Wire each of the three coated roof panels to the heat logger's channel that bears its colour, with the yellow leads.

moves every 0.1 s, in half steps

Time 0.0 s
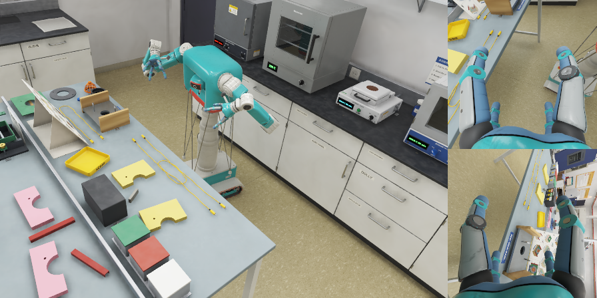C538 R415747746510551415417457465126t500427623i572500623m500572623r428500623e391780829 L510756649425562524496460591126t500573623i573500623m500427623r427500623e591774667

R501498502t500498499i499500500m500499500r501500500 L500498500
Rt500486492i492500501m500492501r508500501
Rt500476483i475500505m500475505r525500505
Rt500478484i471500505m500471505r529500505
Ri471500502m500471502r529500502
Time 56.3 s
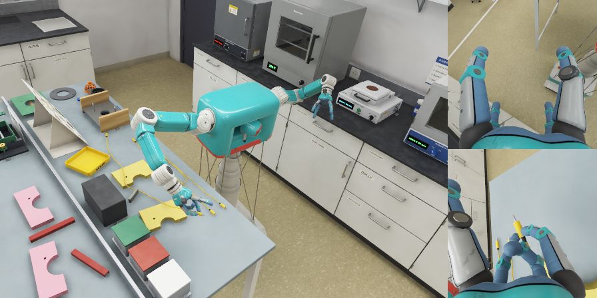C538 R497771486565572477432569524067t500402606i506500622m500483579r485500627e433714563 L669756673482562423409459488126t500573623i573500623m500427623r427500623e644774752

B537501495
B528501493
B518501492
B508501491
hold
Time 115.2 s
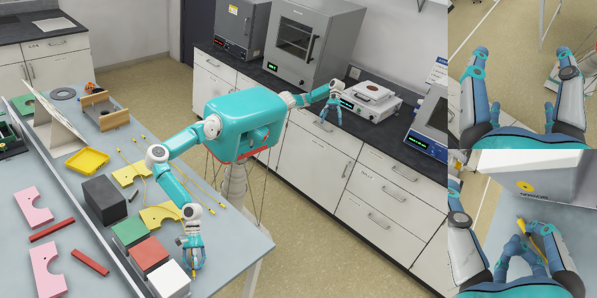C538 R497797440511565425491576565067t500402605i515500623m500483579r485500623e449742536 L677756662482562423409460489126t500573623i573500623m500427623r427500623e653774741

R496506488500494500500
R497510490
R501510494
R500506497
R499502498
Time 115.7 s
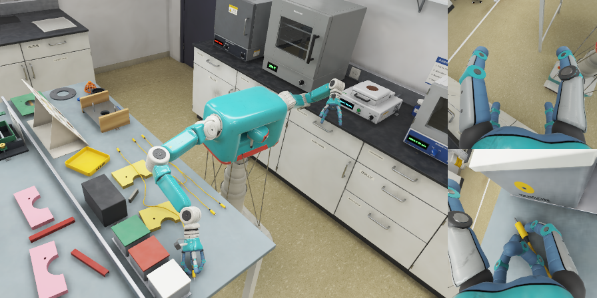C538 R497799438512565425489576565067t500402605i515500623m500483579r485500623e450744535 L677756662482562423409460489126t500573623i573500623m500427623r427500623e653774741

hold
R500500500i501500500
hold
Ri502500500r499500501
hold
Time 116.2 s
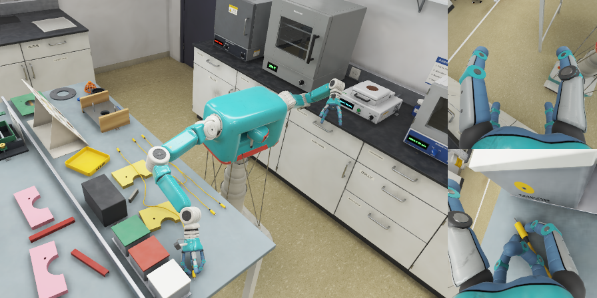C538 R497799438512565425489576564067t500402605i515500623m500483579r485500623e450744535 L677756662482562423409460489126t500573623i573500623m500427623r427500623e653774741

Ri502500500
Ri501500500r498500502
Ri499500500
Rr497500502
R499498498r496500501
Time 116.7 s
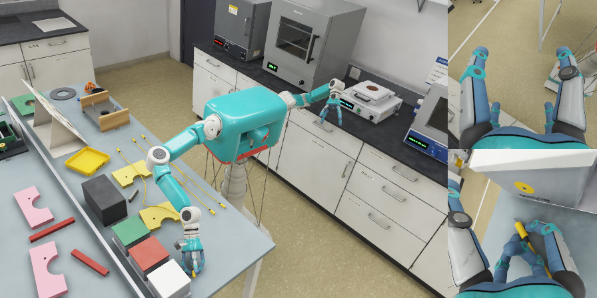C538 R497799438513565425489576565067t500402605i515500623m500483579r486500624e450744535 L677756662482562423409460489126t500573623i573500623m500427623r427500623e653774741

Rr495500500
hold
Rr496500499
Rr498500500
Rr501500500
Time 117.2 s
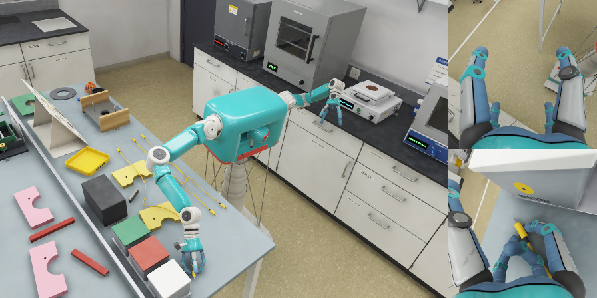C538 R497799438512566426489576565067t500402605i515500623m500483579r482500623e450744535 L677756662482562423409460489126t500573623i573500623m500427623r427500623e653774741

Rr504500500
Ri493500500r508500500
Rr508500500
Ri494500500r508500500
Ri493500499r508500499
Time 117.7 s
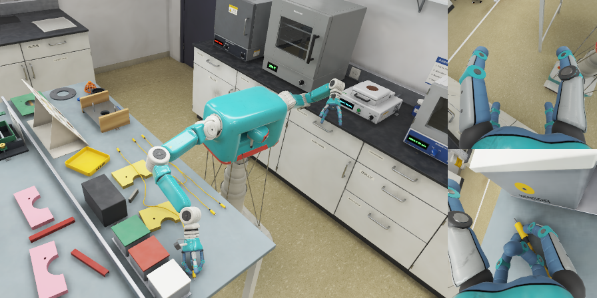C538 R497799438513565425489576565067t500402605i511500624m500483579r489500624e450744535 L677756662482562423409460489126t500573623i573500623m500427623r427500623e653774741

Ri492500498r508500499
Ri490500497r509500498
Ri488500495r511500496
Ri487500493r513500494
Ri489500493r512500493
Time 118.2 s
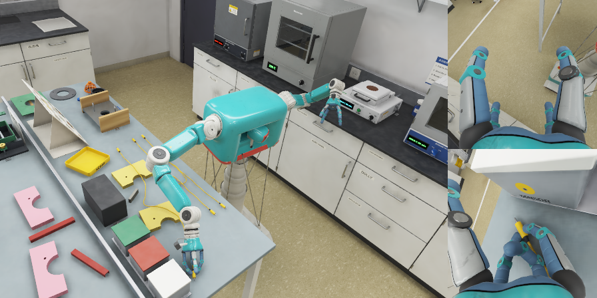C538 R497799438513565425489576564067t500402605i510500625m500483579r490500626e450743535 L677756662482562423409460489126t500573623i573500623m500427623r427500623e653774741

Ri490500494r509500494
hold
hold
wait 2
R501502502
hold
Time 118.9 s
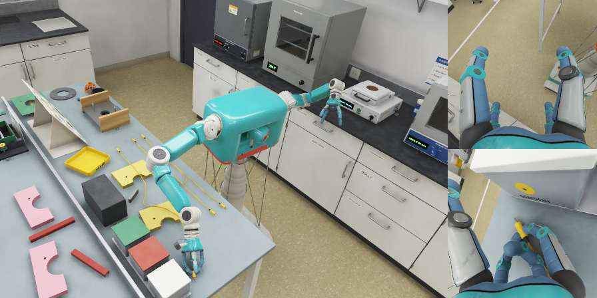C538 R497799438512565425489576564067t500402605i510500624m500483579r490500624e450744535 L677756662482562423409460489126t500573623i573500623m500427623r427500623e653774741

R498504501
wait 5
R498500501
R498498501
R500494500
R500490500
R500484500
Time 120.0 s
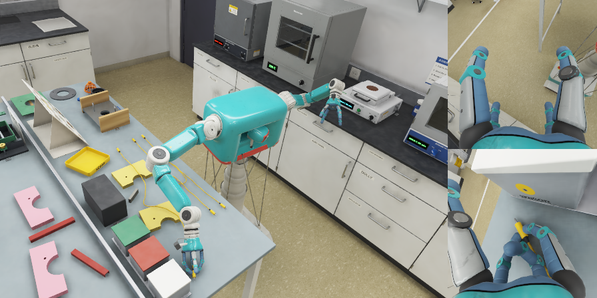C538 R497798438512566426489575565067t500402605i510500624m500483579r489500624e450743535 L677756662482562423409460489126t500573623i573500623m500427623r427500623e653774741

R500480500
hold
hold
hold
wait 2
R502492503500514500500
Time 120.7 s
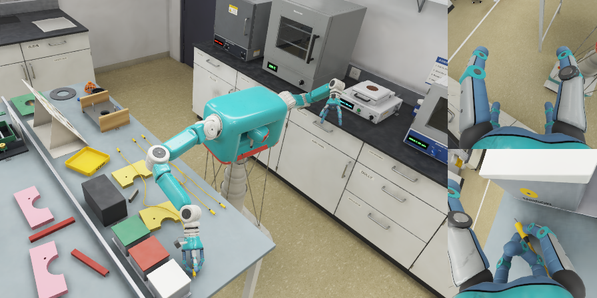C538 R497796438512566425490575565067t500402605i510500624m500483579r489500624e450742535 L677756662482562423409460489126t500573623i573500623m500427623r427500623e653774741

R505486503501528502500
R507484502500534500500
R504488502500534500500
R501488502500534500500
R504488502500534500500
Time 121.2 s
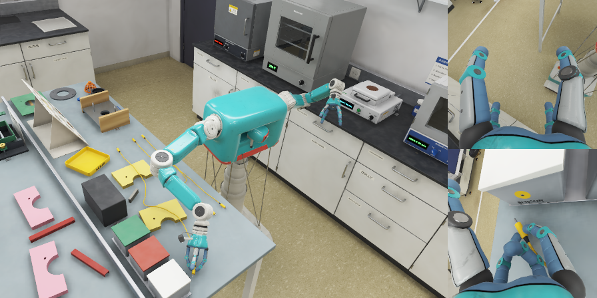C538 R497793439489566426510575565067t500402605i510500624m500483579r489500624e454746532 L677756662482562423409460489126t500573623i573500623m500427623r427500623e653774741

R504488499500534500500e532510480
R502490499501534502500
R502490499503534500500
R502490499502534499500
R502488499500534500500
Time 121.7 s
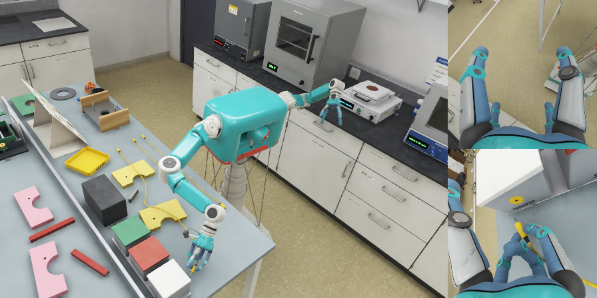C538 R498791439467567434531574560067t500402605i510500624m500483579r489500624e464749526 L677756662482562423409460489126t500573623i573500623m500427623r427500623e653774741

R499490498500534500500
R499490496500534500500
R499490496500534500500
R498488494500534500500
R495490494500532500500
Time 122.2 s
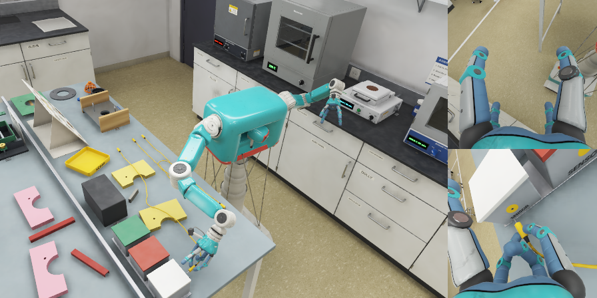C538 R497789438448568448548574548067t500402605i510500624m500483579r489500624e476751522 L677756662482562423409460489126t500573623i573500623m500427623r427500623e653774741

R496492495500520500500
hold
hold
R498498501
hold
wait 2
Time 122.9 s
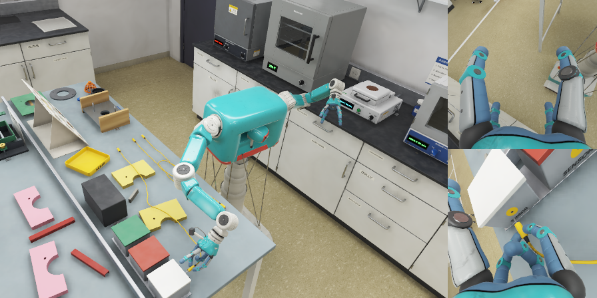C538 R497788437445568451551574545067t500402605i510500624m500483579r489500624e480752520 L677756662482562423409460489126t500573623i573500623m500427623r427500623e653774741

R488498497
R478498492
R481500489502500499500
R491502492
R498502494
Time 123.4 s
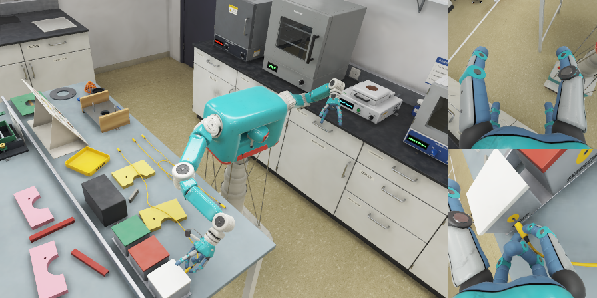C538 R493789435446568451551573545067t500402605i510500624m500483579r489500624e479751520 L677756662482562423409460489126t500573623i573500623m500427623r427500623e653774741

R496502495
R496500495
hold
hold
R498498501
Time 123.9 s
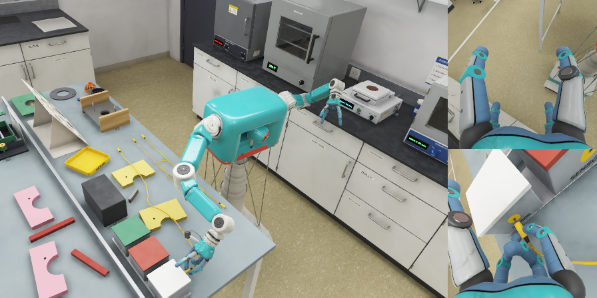C538 R493789434446568451551573546067t500402605i510500624m500483579r490500624e480752520 L677756662482562423409460489126t500573623i573500623m500427623r427500623e653774741

hold
hold
hold
R497496500502500499500
R496494498503502498500
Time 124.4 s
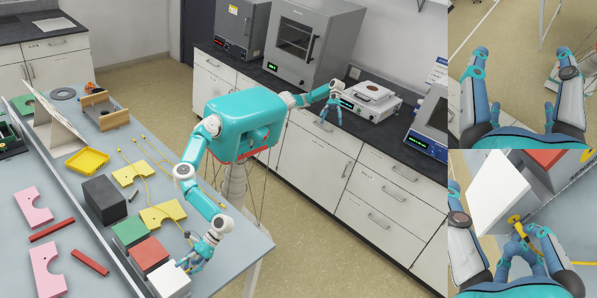C538 R493789435446569452551573546067t500402605i510500624m500483579r490500624e480752520 L677756662482562423409460489126t500573623i573500623m500427623r427500623e653774741

R495494497
R493498495
R493498495
R493498495
hold
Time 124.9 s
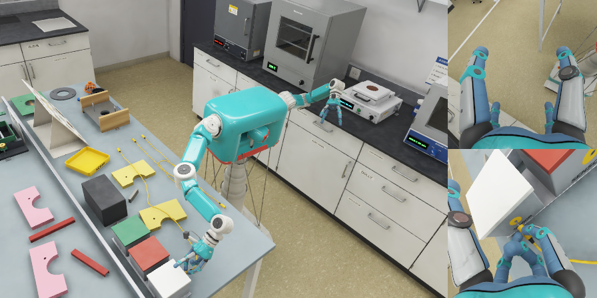C538 R492789433446570453552572546067t500402605i505500622m500483579r494500622e481751520 L677756662482562423409460489126t500573623i573500623m500427623r427500623e653774741

Ri501500500r499500500
Rr497500501
hold
hold
Ri508500500r493500500
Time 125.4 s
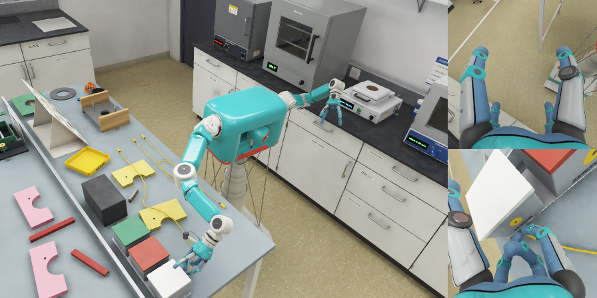C538 R492789433446570453552572546067t500402605i508500623m500483579r492500623e481751520 L677756662482562423409460489126t500573623i573500623m500427623r427500623e653774741

Ri507500500
hold
hold
hold
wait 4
R500500510502486499500
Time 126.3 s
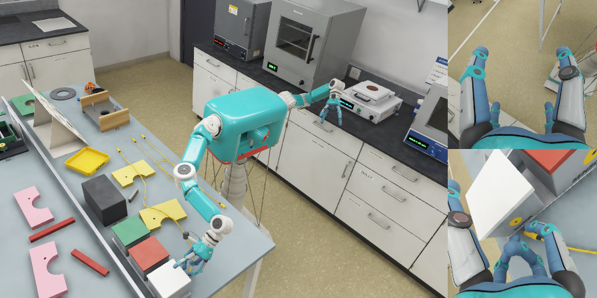C538 R492789433446570453552572546067t500402605i515500623m500483579r485500623e481751520 L677756662482562423409460489126t500573623i573500623m500427623r427500623e653774741

R502502519502474499500
R502502522499470498500
R505502519499468498500
R505502516502468499500
R502500516502468499500
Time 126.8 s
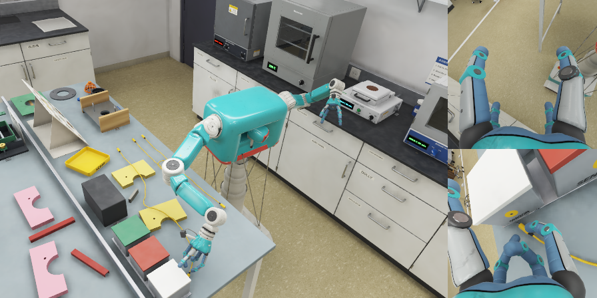C538 R493790438461570440539571559067t500402605i515500623m500483579r485500623e467750525 L677756662482562423409460489126t500573623i573500623m500427623r427500623e653774741

R502502516502468499500
R502502519502470499500
R504502518502470499500
R505502519500470500500
R503502513500482500500
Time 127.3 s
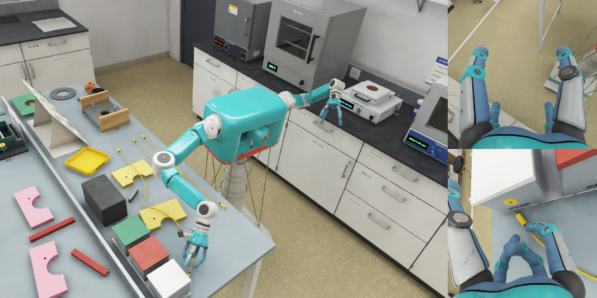C538 R495792442479571432521571567067t500402605i515500623m500483579r485500623e456745531 L677756662482562423409460489126t500573623i573500623m500427623r427500623e653774741

hold
R500498500
R500498500500500500500
hold
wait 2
R493506485
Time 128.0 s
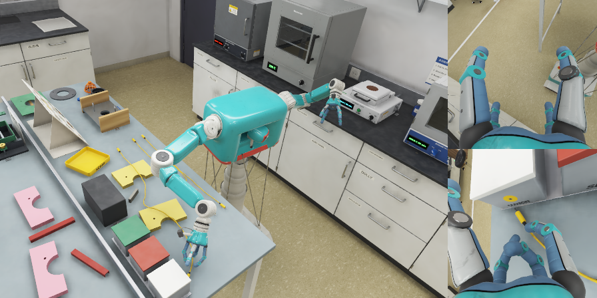C538 R495792442481571432519571568067t500402605i515500623m500483579r485500623e455745531 L677756662482562423409460489126t500573623i573500623m500427623r427500623e653774741

R489514470
R489518470
R492516481
R495508491
hold
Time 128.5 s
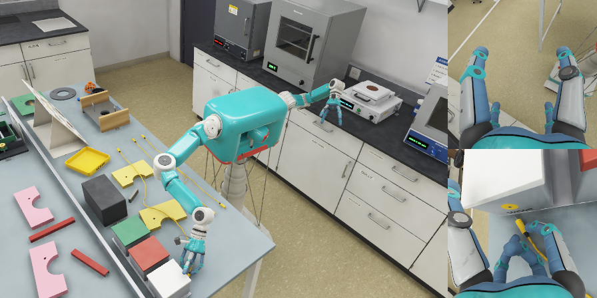C538 R493796437481571432519571568067t500402605i515500623m500483579r485500623e458748530 L677756662482562423409460489126t500573623i573500623m500427623r427500623e653774741

hold
hold
R498498501
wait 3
R499502496
R497508490
R497510490
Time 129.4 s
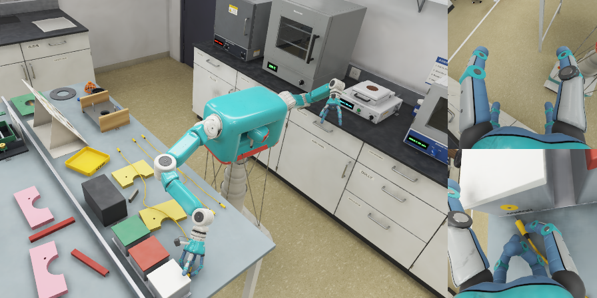C538 R492797435481571432519571568067t500402605i515500623m500483579r485500623e459749529 L677756662482562423409460489126t500573623i573500623m500427623r427500623e653774741

R498508494
R498506497
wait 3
Rr500500501
hold
hold
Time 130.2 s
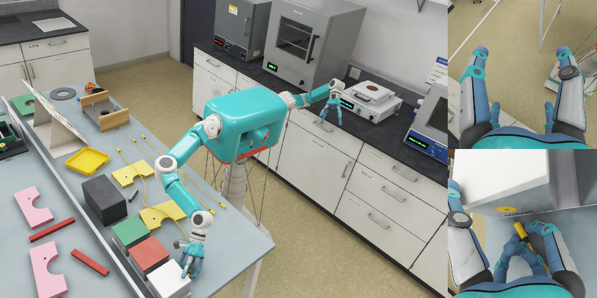C538 R492799434481571432519571568067t500402605i515500623m500483579r486500623e459750529 L677756662482562423409460489126t500573623i573500623m500427623r427500623e653774741

R500500500
R500502500r499500500
hold
Rr498500500
Rr497500500
Rr496500501
hold
Ri501500501
Rr497500503
R500500500i502500502
R500498500i503500502r498500503
hold
Ri501500500
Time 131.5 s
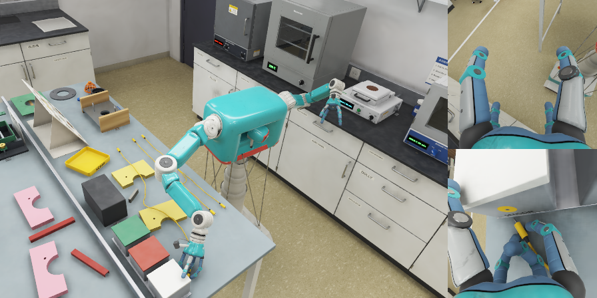C538 R492799434481570432519571568067t500402605i516500624m500483579r485500624e459750529 L677756662482562423409460489126t500573623i573500623m500427623r427500623e653774741

Ri500500498r498500500
Ri499500498r497500499
Ri493500499r497500498
Ri493500500r509500499
Ri493500500
Ri492500500
Ri493500499
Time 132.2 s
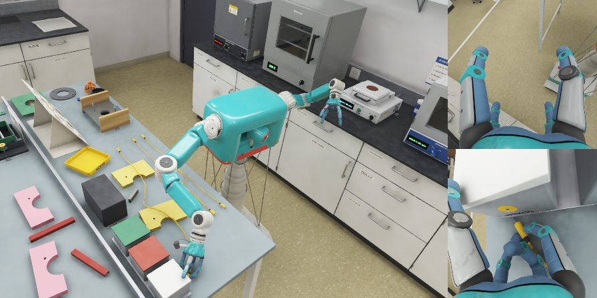C538 R492799434481571432519571568067t500402605i511500624m500483579r489500624e459750529 L677756662482562423409460489126t500573623i573500623m500427623r427500623e653774741

R497500500i491500498
Ri490500495
Ri489500494
Ri492500495
Ri495500496
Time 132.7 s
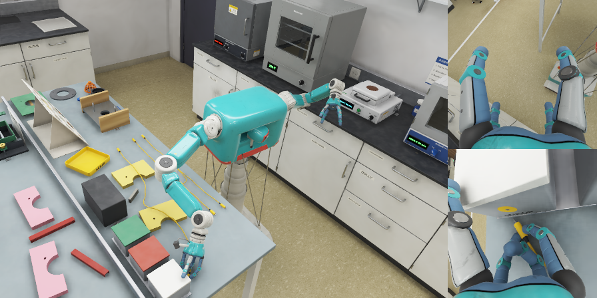C538 R492799434481570432519571568067t500402605i509500624m500483579r489500625e459750529 L677756662482562423409460489126t500573623i573500623m500427623r427500623e653774741

Ri496500497
Ri496500497
hold
Ri497500499
Ri495500498
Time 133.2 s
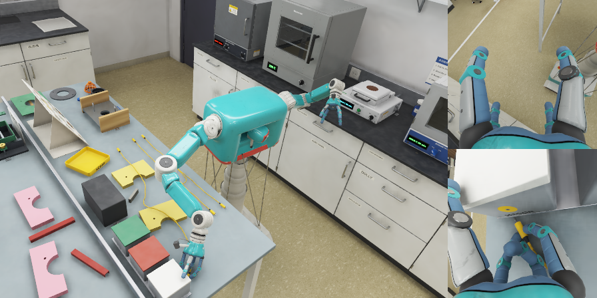C538 R492799434481570432519571568067t500402605i510500624m500483579r489500625e459750529 L677756662482562423409460489126t500573623i573500623m500427623r427500623e653774741

Ri493500497
Ri491500496
R498496501i490500495
R502492503i489500494
R508486507i488500493
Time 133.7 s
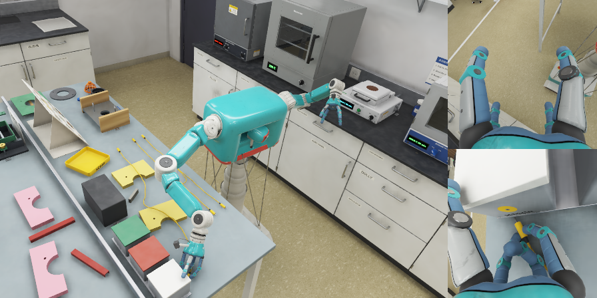C538 R492798435481571432519571568067t500402605i509500623m500483579r488500625e459750529 L677756662482562423409460489126t500573623i573500623m500427623r427500623e653774741

R513476510
R514472515
R514474515i492500496
R511478511i494500497
hold
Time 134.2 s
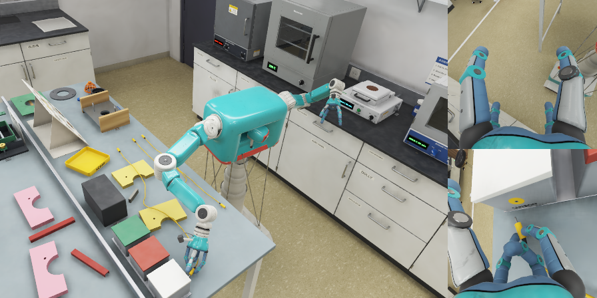C538 R496793438481571432519571568067t500402605i506500622m500483579r486500626e459748529 L677756662482562423409460489126t500573623i573500623m500427623r427500623e653774741

hold
hold
hold
hold
R502502503500514500500
R504508505500526500500
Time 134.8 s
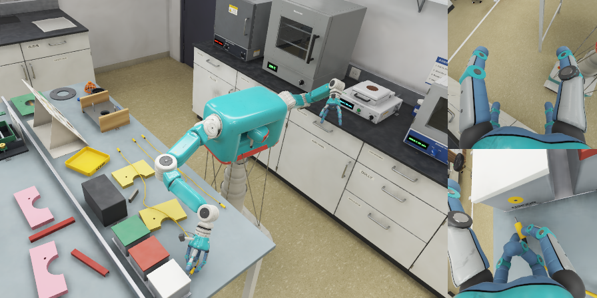C538 R496793438477571433523571567067t500402605i506500622m500483579r486500626e460748529 L677756662482562423409460489126t500573623i573500623m500427623r427500623e653774741

R505510503500532500500
R503508500500532500500
R501508502500532500500
R502510503498532501500
R502512503500524503500
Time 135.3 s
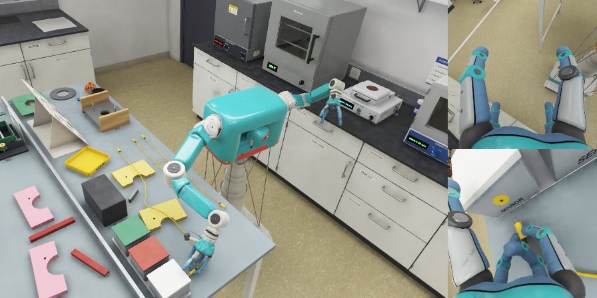C538 R497796439460571442540571558067t500402605i506500622m500483579r486500626e469753524 L677756662482562423409460489126t500573623i573500623m500427623r427500623e653774741

R501512502501516502500
R498508501500508500500
hold
hold
Ri508500500r494500499
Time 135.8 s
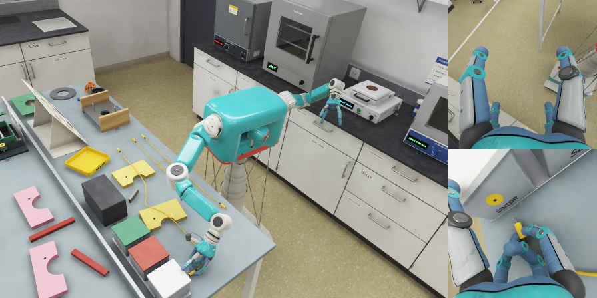C538 R497798439456571445544571555067t500402605i507500622m500483579r486500626e472755523 L677756662482562423409460489126t500573623i573500623m500427623r427500623e653774741

Rr492500500
Ri508500500r492500500
Ri508500500r497500498
Ri503500500r501500497
Ri501500501r505500497
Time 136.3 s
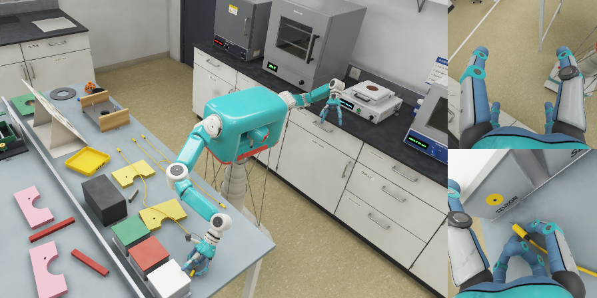C538 R497799439456571445544571555067t500402605i516500622m500483579r481500623e472755523 L677756662482562423409460489126t500573623i573500623m500427623r427500623e653774741

Ri499500501r504500499
hold
hold
hold
R500498500500488500500
R498498501500478500500
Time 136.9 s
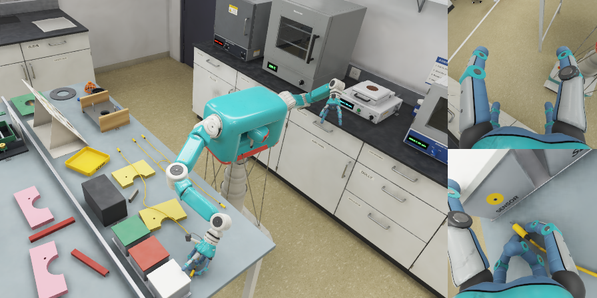C538 R497799439457571444542571557067t500402605i515500623m500483579r485500623e471755524 L677756662482562423409460489126t500573623i573500623m500427623r427500623e653774741

R496496501502472499500
R498498501502472499500
R498498501499472498500
R498498501499474498500
R497498500500484500500
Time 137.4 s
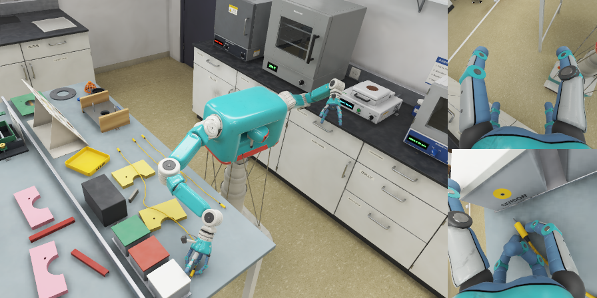C538 R497799439473571435527571565067t500402605i515500623m500483579r485500623e462752527 L677756662482562423409460489126t500573623i573500623m500427623r427500623e653774741

R500500500
hold
hold
hold
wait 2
Ri493500500r507500500
